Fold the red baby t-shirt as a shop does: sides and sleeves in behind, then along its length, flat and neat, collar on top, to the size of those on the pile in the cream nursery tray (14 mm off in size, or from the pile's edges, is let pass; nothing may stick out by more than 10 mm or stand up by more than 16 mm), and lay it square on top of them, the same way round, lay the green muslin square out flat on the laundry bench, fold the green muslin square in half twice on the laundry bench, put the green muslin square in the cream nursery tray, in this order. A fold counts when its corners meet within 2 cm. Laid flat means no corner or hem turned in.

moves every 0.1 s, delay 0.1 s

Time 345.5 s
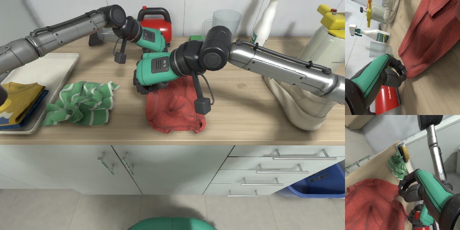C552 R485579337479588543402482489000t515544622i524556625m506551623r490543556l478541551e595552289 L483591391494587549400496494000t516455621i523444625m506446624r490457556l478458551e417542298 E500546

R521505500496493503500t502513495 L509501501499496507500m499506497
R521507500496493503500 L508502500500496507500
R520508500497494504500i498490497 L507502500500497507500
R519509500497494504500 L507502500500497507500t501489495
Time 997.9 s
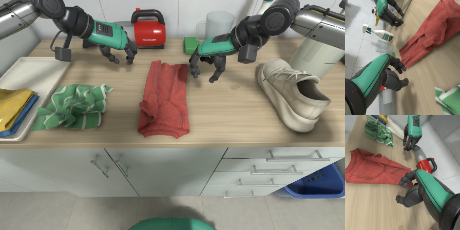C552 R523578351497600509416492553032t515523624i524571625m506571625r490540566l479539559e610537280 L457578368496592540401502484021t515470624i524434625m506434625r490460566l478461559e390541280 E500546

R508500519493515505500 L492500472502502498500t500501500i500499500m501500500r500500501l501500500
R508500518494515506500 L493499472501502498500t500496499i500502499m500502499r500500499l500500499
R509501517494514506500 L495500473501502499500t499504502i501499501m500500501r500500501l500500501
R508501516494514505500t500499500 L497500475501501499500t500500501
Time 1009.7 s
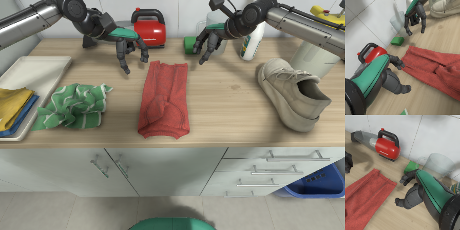C552 R523582382459591494486500599048t515515624i524578625m507578626r490540566l479539559e596541291 L469581368515599495441504420058t515491625i523418626m506418626r490460566l479461560e396541285 E500546

L499501513496486493500t500497500
L499501513496487493500
L499501512497488494500t500498499i500502499m500503499e503498503
L500501511497488494500t501491499i500506500m500506499r500500498l500500498
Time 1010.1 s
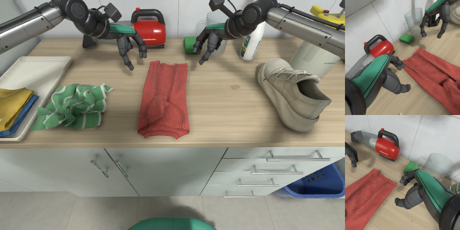C552 R523582382459591494486500599048t515515624i524578625m507578626r490540566l479539559e596541291 L468581374527596493460504409054t515488625i523419626m506419626r490460566l479461560e398542287 E500546

L501500510497488494500t500500499i500501500m500501500r500500501l500501500
L501501509497489495500t499500500r500500501l500500501
L502501508497491495500t499502500l500500501
L502501507497492496500
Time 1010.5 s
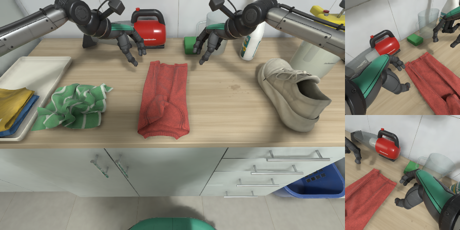C552 R523582382459591494486500599048t515515624i524578625m507578626r490540566l479539559e596541291 L469582379536593493477502403048t515485624i523422625m506422625r490460566l479461559e399542288 E500546

L502501506498493497500
L501500504499495498500
hold
hold
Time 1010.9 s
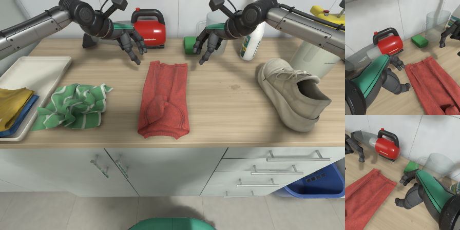C552 R523582382459591494486500599048t515515624i524578625m507578626r490540566l479539559e596541291 L470582382542591494487500401049t515485624i523421625m506421625r490460566l478461560e400543289 E500546

hold
hold
L500499496501504501500t500499500
L500498492503507503500t500498500i500503500m500502500
L500498489503509504500t501494500r500500499
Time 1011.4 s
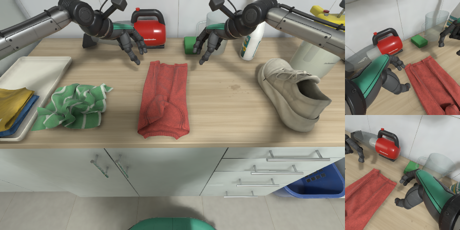C552 R523582382459591494486500599048t515515624i524578625m507578626r490540566l479539559e596541291 L470582381540591494483501401049t515485624i523421625m506421625r490460566l478461560e400543288 E500546

L501498488503510504500t500498500i500502500m500502500r499500500
L501498488503511504500t500497500i500501500m500502500
L501498487504512504500t500492499i500505499m500505499r500500498l500500498
L502499485504512504500t500498500i500504500m500504500r501500500l501500500
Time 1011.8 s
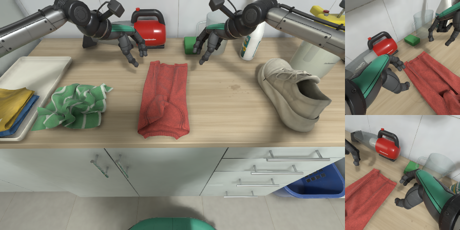C552 R523582382459591494486500599048t515515624i524578625m507578626r490540566l479539559e596541291 L470581376533594493468504405042t515481624i523424625m506424625r490460566l478461560e398543287 E500546

L502499484504513505500t500495500i500503500m500503500r500500499l501500499
L502498484504514505500t500501501r500500501l500500501
L503498484504515505500t500499500m500501500
L504499483505515506500t500493499i500505500m500505499r500500499l500500499e496496497
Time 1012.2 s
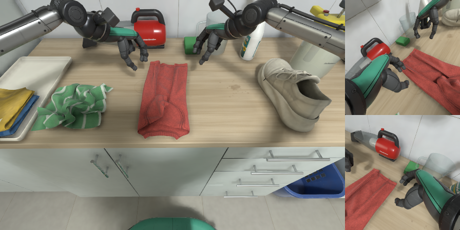C552 R523582382459591494486500599048t515515624i524578625m507578626r490540566l479539559e596541291 L471581369525597494449507414034t515477624i523428625m506428625r490460565l479461559e395543285 E500546

L504499483505516506500t500496500i500504500m500505500r500500501l501500500
L504499483505516506500t500497500i500504500
L505500482505516506500i500501500m500500501r500500501l500500501
L505500485504513504500t501492498i500504499m500503499r500499498l500500499
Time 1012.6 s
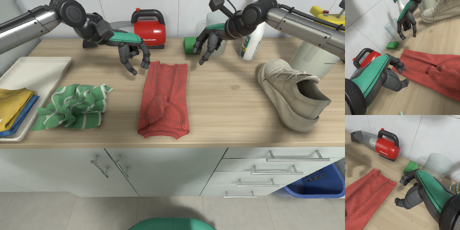C552 R523582382459591494486500599048t515515624i524578625m507578626r490540566l479539559e596541291 L472581362514599497430508429026t515473624i523432625m506432625r490460566l479461559e394542283 E500546

L504500489503510501500t500498500i500503500m500503500r500499500l500500501
L503500490503509500500t500497499m500503499r500500499l501500500
L503500490504509500500t499503501i500500501m500501501r500500501l500500501
L504501489504509499500t499500500m500501500
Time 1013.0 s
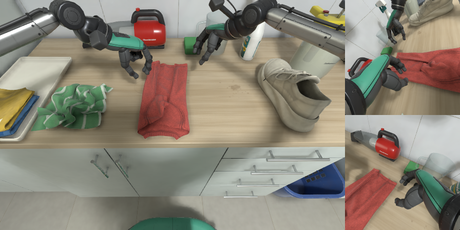C552 R523582382459591494486500599048t515515624i524578625m507578626r490540566l479539559e596541291 L474581357511599501419510442019t516469623i523435625m506435625r490460566l479461560e392543282 E500546

L504502489503509499500t500494499i500503499m500503499r500500498l500500498
L505502489503509499500t500500501i500502500m500501500r500501500l501500500
L505501489504509499500t501495499i500504499m500503499r500500499l500500499
L505502488504509499500t500503501i500500501m500500501r500500501l500500501
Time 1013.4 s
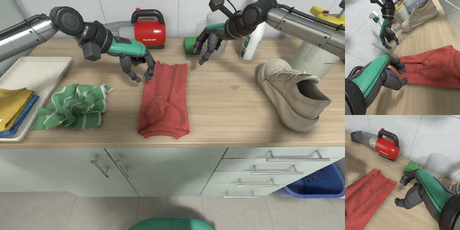C552 R523582382459591494486500599048t515515624i524578625m507578626r490540566l479539559e596541291 L476582352513599505412514454016t515467624i523437625m506437625r490460565l479461559e391544280 E500546

L505503488504509500500t500497500i500502500m500501500
L505503489504509500500t500503501i500500501m500500501r500500501
L506504488503509499500t500497499i500503499m500502499
L507505485504512499500t500501500i500501500m500501500
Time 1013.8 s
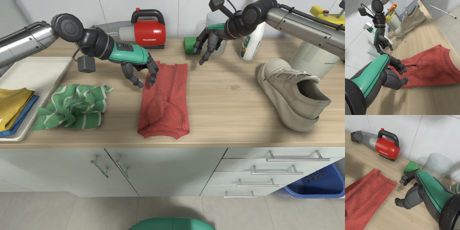C552 R523582382459591494486500599048t515515624i524578625m507578626r490540566l479539559e596541291 L478583347514599509407516468014t515467624i523438626m506438625r490460566l479461559e390546278 E500546

L508506483506516499500m500502500e498503497
L508507484507517498500t500497500i500502500m500501500
L507507486507516498500t500500501i500502500m500501501
L505508489506515499500t500498500m500501500
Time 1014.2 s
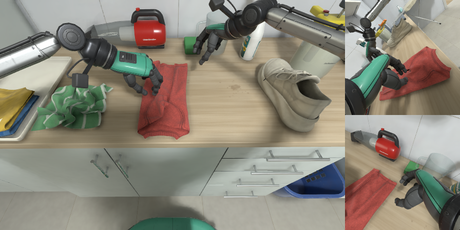C552 R523582382459591494486500599048t515515624i524578625m507578626r490540566l479539559e596541291 L482586341519597515402520492011t515466624i523440625m506440625r490460566l479461560e389547277 E500546

L503508493506514499500t501491497i499505498m500505498r500500498l500500498
L502507497504510499500t499500500i501500500m500501500r499500500l501500500
L501507499502506500500t499502501i500499501r500500501
L500507500t499505502i501497501r500500501l500500501
